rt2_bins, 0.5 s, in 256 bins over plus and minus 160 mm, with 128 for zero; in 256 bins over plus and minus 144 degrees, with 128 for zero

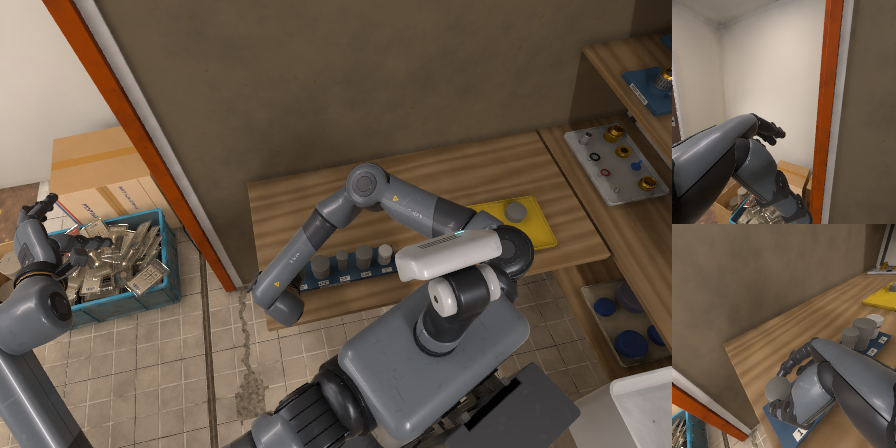R 498 78 115, 66 24 -71, 21 -97 -12, 18, tips 17 22 123, 26 69 125, 6 45 64, -14 42 57. L 566 374 570, 51 -53 -67, -86 -37 -35, 96, tips 17 13 122, 29 -106 123, 6 -107 125, -18 -107 121. Camera -19 228 1208, 42 -29 -86, -59 -80 -2

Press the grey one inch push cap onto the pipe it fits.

0 128 128 116 128 128 128 246 128 127 129 128 129 128 128 128 128 128 128 128 128 128 128 128 128 128 0 128 128 128 128 128 128 128 128 128 128 128 128
